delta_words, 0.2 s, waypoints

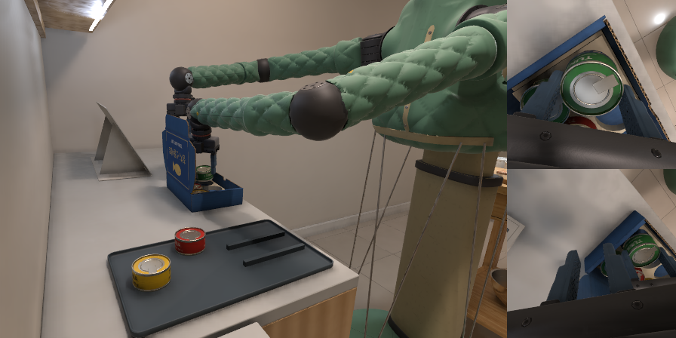R -255 183 1161, 6 99 -10, 100 -7 -6, 28. L -164 285 1059, 4 99 16, 97 0 -23, 64. Base. Camera 1204, 1 25 97, 100 -5 0

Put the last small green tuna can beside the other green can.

R right 1 up 1 near 1 tipaway 0 L right 1 down 21 near 3 tipnear 2 tipleft 1 close 10 B500500501
